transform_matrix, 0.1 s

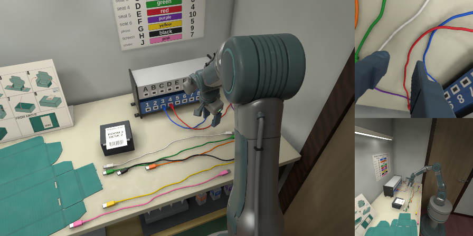R 587 -97 88, 32 -15 -94, 88 42 23, 38. Base. Camera -94 175 724, 73 -15 -67, -22 -97 -2
matrix: -0.353 0.879 0.319 0.587 0.897 0.415 -0.151 -0.097 -0.265 0.233 -0.936 0.088; gripper: 0.038
base: 0.000 0.000 0.000

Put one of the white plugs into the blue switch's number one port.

matrix: -0.205 0.939 0.275 0.570 0.940 0.268 -0.214 -0.118 -0.274 0.215 -0.937 0.082
